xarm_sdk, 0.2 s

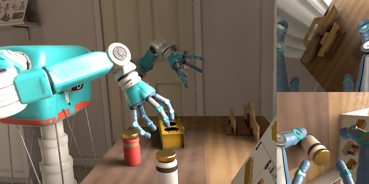R 544 -334 159, 52 -5 -85, 54 -75 37, 70, tips 0 -42 123, 41 0 123, 0 41 123, -42 0 123. L 623 151 245, 74 -33 -58, -41 -91 -1, 126, tips 0 72 123, 72 0 123, 0 -73 123, -68 0 126. Base. Camera 659 -994 364, -24 96 -16, 97 23 -7
right.set_servo_cartesian([543.9, -333.7, 159.0, 156.4, -21.6, 44.9])
right.set_gripper_position(470)
right.move_thumb(0.0, -41.8, 123.2)
right.move_index(41.2, 0.0, 123.0)
right.move_middle(0.0, 41.3, 123.3)
right.move_ring(-41.6, 0.0, 123.2)
left.set_servo_cartesian([623.2, 151.2, 244.7, -179.3, -54.5, -24.7])
left.set_gripper_position(850)
left.move_thumb(0.0, 72.3, 123.3)
left.move_index(72.4, 0.0, 123.3)
left.move_middle(0.0, -72.6, 123.2)
left.move_ring(-68.3, 0.0, 126.3)
base.move(0.0, 0.0, 0.0)

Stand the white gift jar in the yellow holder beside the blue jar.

right.set_servo_cartesian([547.8, -374.6, 152.7, 156.1, -21.7, 41.8])
right.set_gripper_position(471)
right.move_thumb(0.0, -42.0, 123.2)
right.move_index(41.6, 0.0, 123.0)
right.move_ring(-42.6, 0.0, 123.1)
left.set_servo_cartesian([623.3, 151.3, 244.6, -179.3, -54.5, -24.6])
left.set_gripper_position(847)
left.move_thumb(0.0, 73.2, 123.2)
left.move_index(72.4, 0.0, 123.0)
left.move_middle(0.0, -72.7, 122.8)
left.move_ring(-72.9, 0.0, 123.2)
base.move(0.1, 0.0, 0.0)
